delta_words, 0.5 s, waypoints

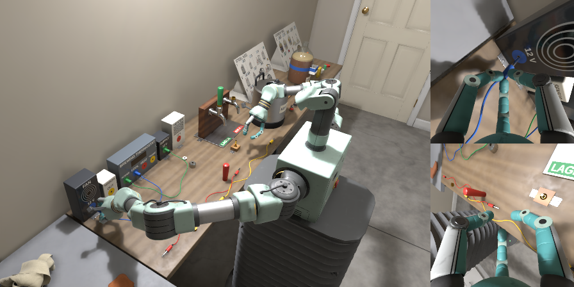R 208 963 1391, -45 76 -46, 54 65 54, 36, tips 0 -26 147, 23 13 147, -23 13 147. L -398 1049 925, -56 73 40, -60 -69 42, 9, tips 0 20 146, 8 -2 144, -9 -1 143. Base. Camera 1105, 3 59 80, 100 -5 0

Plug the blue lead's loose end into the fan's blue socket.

R right 0 close 1t500500500i500500501m500500501 L left 7 away 4 close 9t500500500i489501494m512501494 B500500500
